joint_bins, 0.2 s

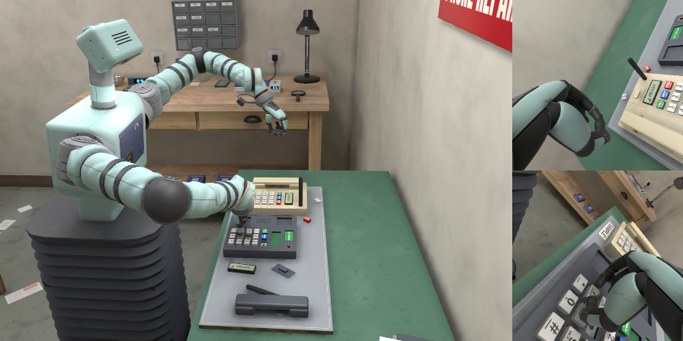R joints 84 57 -93 111 111 -38 -19, 408 -64 46, 0 0 -100, 0 100 0, 8, tips 15 24 91, 15 52 92, 5 38 52. L joints 92 88 -81 117 101 -58 45, 496 252 214, 0 0 -100, -91 42 0, 0, tips 14 -34 90, 16 -43 91, 6 -37 57. Torso joints 259. Base. Camera 577 -1141 756, -10 90 -43, 99 10 -3

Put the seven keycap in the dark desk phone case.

128 128 128 128 128 128 128 0 128 125 129 128 132 130 128 128 128 128 128 128 128 128 128 128 1 128 128 128 128 128 128 128 128 128 128 128 128 128
